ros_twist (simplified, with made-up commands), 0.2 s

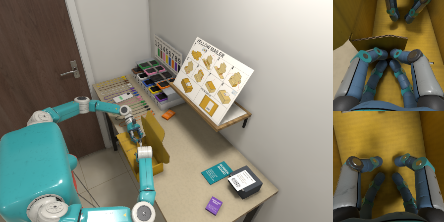R 482 -8 869, 10 50 -86, 59 -72 -35, 26, tips 0 -22 123, 22 0 123, 0 17 122, -17 0 122. L 511 113 883, 2 -87 -50, -69 -38 62, 12, tips 0 13 123, 11 0 123, 0 -12 123, -12 0 123. Base. Camera 242 -761 1900, 35 67 -65, 89 -46 0

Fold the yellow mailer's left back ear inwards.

right_twist: {linear: {x: 0.000, y: 0.000, z: 0.000}, angular: {x: 0.00, y: 0.00, z: 0.00}}
right_gripper: {position: 0.048}
right_thumb: {thumb_x: 0.000, thumb_y: 0.000, thumb_z: 0.000}
right_index: {index_x: 0.000, index_y: 0.000, index_z: 0.000}
right_middle: {middle_x: 0.000, middle_y: 0.005, middle_z: 0.000}
right_ring: {ring_x: -0.010, ring_y: 0.000, ring_z: 0.000}
left_twist: {linear: {x: 0.003, y: -0.092, z: -0.015}, angular: {x: 0.01, y: -0.02, z: 0.90}}
left_gripper: {position: 0.015}
left_thumb: {thumb_x: 0.000, thumb_y: -0.007, thumb_z: -0.005}
left_index: {index_x: 0.000, index_y: 0.000, index_z: 0.000}
left_middle: {middle_x: 0.000, middle_y: 0.000, middle_z: 0.000}
left_ring: {ring_x: 0.000, ring_y: 0.000, ring_z: 0.000}
cmd_vel: {linear: {x: 0.000, y: 0.000}, angular: {z: 0.00}}
